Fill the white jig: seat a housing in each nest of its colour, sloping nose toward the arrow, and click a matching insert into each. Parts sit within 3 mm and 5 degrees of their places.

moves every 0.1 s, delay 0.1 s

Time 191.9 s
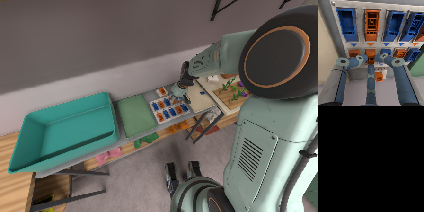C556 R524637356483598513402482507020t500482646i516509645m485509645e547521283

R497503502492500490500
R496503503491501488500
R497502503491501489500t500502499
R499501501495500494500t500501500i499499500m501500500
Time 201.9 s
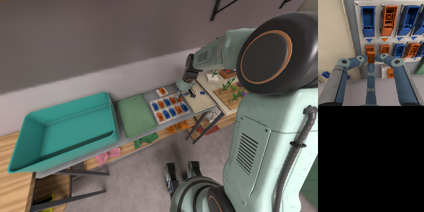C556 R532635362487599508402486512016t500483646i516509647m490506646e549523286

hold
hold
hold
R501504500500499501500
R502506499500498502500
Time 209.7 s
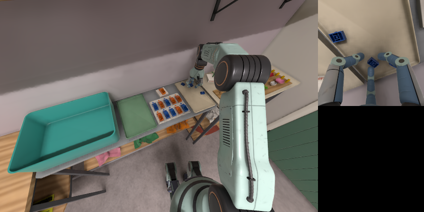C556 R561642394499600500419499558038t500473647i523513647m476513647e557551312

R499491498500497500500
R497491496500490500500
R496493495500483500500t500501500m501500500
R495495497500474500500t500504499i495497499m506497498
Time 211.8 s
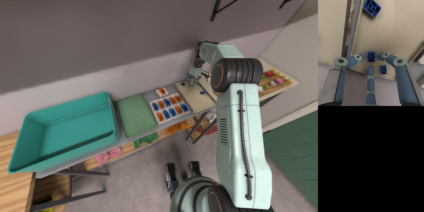C556 R559641398500600501403500478032t500476647i521512647m479512646e556555314

R500505500t500501499i499499499m500501500
R500503500t500503499i496498499m503498499
Rt500502499i497498499m503498499
Ri496498499
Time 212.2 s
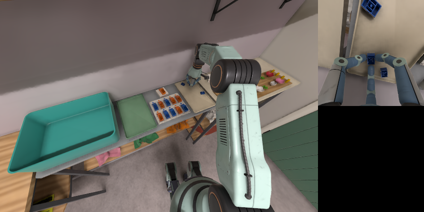C556 R559643398499600500402499478025t500480645i517510645m482511645e556556315

Rt500498501i503502501m499501501
Rt500496502m500500502
Rm501499502
Rm503498501
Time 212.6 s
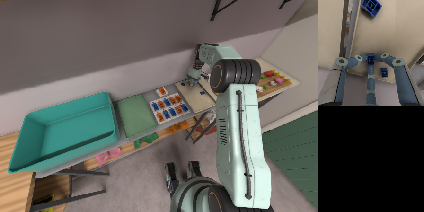C556 R559643398499600500402499478026t500478646i518511646m482510646e556556315

Rm504497500
Rm505497500
Rm505497500
Rm505497500
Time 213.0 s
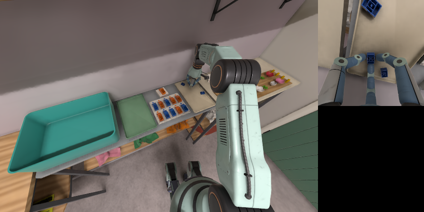C556 R559643398499600500402499478025t500477647i519511646m486508647e556556315

Rm505497500
Rm505497500
Rm506497500
Rt500503499i498499500m503498498
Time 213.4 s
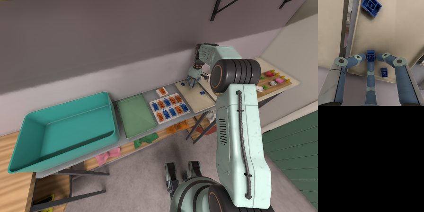C556 R559643398499600500402499478020t500477647i519511646m492504647e556556315

Rt500506498i495497498m506497496
Rt500505500i497498501m502499500
Rt500504501i497498501
Rt500499501i501500501m499501501
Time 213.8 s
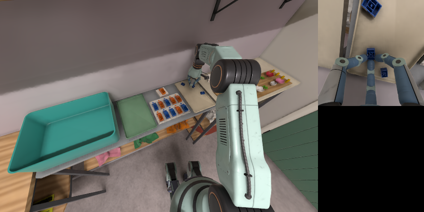C556 R559643398499600500402499478011t500481646i516510646m497502645e556556315

Rt500501499i497498498m502499498
Rt500501498
Rt500505498i495497498m505497498
Rm504498499
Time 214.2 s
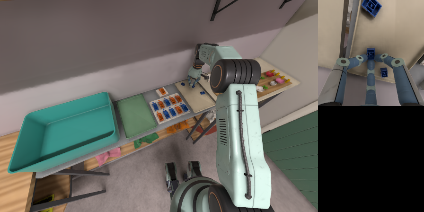C556 R559643398499600500402499478010t500481646i515509646m497501645e556556315

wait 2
Rt500503499i497498499m502498499
Rt500501499i499499499m501499499
Rt500499500i501500500m499500500
Rt500497500i502501500m497502500
Rt500495500i504502500m496503500
Rt500492500i507504500m484509500
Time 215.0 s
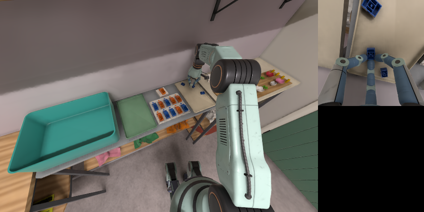C556 R559643398499600500402499478013t500480646i517510646m497502646e556556315

Rt500496500i504502500m484509500
Rt500501500i501500500
Rm494504501
R502500498t500502500
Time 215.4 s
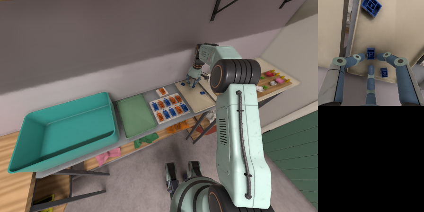C556 R559643398499600500402499478030t500477646i521512646m481511646e556556315

R504500495500499500500
R506500494
R506500494
R504500496
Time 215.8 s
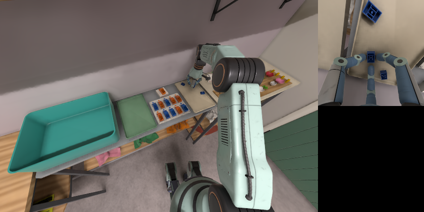C556 R561643396499600500403499477030t500477646i520511646m480512647e557554314

R501500498
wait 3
Rt500501500i499500500m502499499
R500500499t500504499i496498499m505497498
Rt500504500i497498500m504497500
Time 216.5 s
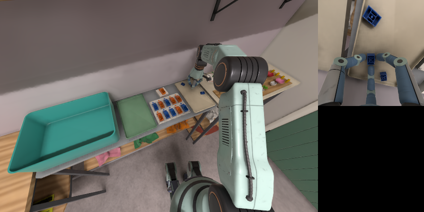C556 R562643395499600500403499477029t500478646i520511646m481511646e557553313

Rt500504501i497498501
Rt500503501i497499501m502498501
Rt500504500i496498500m503498500
Rt500502499i498499499m502499499
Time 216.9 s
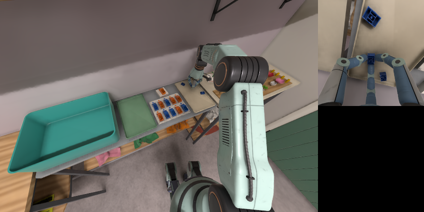C556 R562643395499600500403499477022t500482647i517510647m484509647e557553313

Rt500504497i496497497m505497497
Rt500504498
hold
Ri496497498
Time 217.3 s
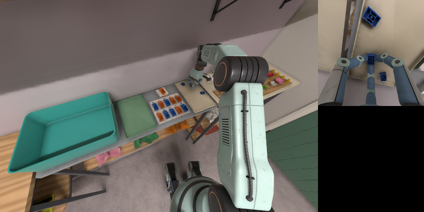C556 R562643395499600500403499477019t500482646i516509646m486508646e557553313

hold
R500499500
R500495500t500504498
R499490499i495497498
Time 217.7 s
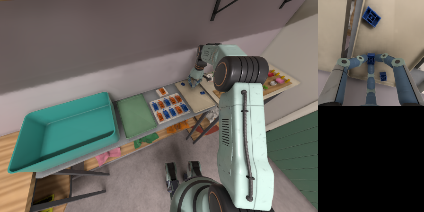C556 R562643395499600500403499477019t500482647i516509646m486508646e557553313

R495485496500501501500
R489482491501502502500
R480484482502504502500
R471487475502505503500
